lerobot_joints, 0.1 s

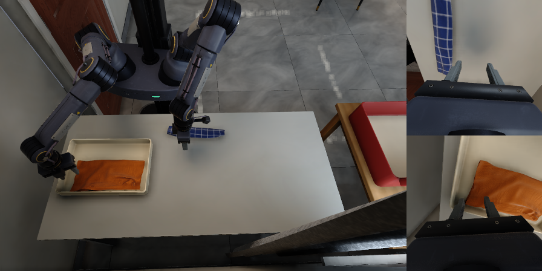R joints -33 83 -80 72 -117 -69 116, 590 -216 86, 1 -2 -100, -49 87 -3, 46. L joints 14 30 13 117 -44 40 -50, 406 234 112, 3 0 -100, 99 12 3, 60. Torso joints 518. Base. Camera 856 342 986, -48 -3 -88, -9 100 1
{"right_j1.pos": -32.9, "right_j2.pos": 82.6, "right_j3.pos": -80.0, "right_j4.pos": 72.4, "right_j5.pos": -117.4, "right_j6.pos": -69.4, "right_j7.pos": 116.5, "right_grip.pos": 42, "left_j1.pos": 14.0, "left_j2.pos": 29.6, "left_j3.pos": 13.0, "left_j4.pos": 117.2, "left_j5.pos": -44.1, "left_j6.pos": 39.7, "left_j7.pos": -50.5, "left_grip.pos": 54, "t1.pos": 518.0, "forward.pos": 0.0, "left.pos": 0.0, "turn_left.pos": 0.0}

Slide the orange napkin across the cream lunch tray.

{"right_j1.pos": -33.1, "right_j2.pos": 83.0, "right_j3.pos": -81.0, "right_j4.pos": 73.4, "right_j5.pos": -115.8, "right_j6.pos": -70.9, "right_j7.pos": 127.6, "right_grip.pos": 42, "left_j1.pos": 21.4, "left_j2.pos": 23.2, "left_j3.pos": 12.5, "left_j4.pos": 122.7, "left_j5.pos": -42.6, "left_j6.pos": 37.8, "left_j7.pos": -58.1, "left_grip.pos": 54, "t1.pos": 518.0, "forward.pos": 0.0, "left.pos": 0.0, "turn_left.pos": 0.0}
